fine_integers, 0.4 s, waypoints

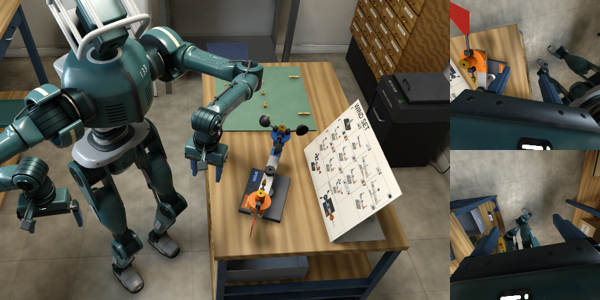R 258 -387 266, 0 -1 -100, -62 -78 1, 110. L 440 -5 276, 2 -1 -100, -92 -38 -2, 60. Base. Camera 931 -548 1182, -42 53 -74, 76 65 4
25751,-38680,26557,29587,-10347,82,11000,44044,-476,27615,-26053,17438,-318,6042,0,0,0

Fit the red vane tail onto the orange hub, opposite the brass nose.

25742,-38641,26485,29664,-10313,132,11000,43227,-929,27493,-26104,17480,-233,6042,-29,30,3
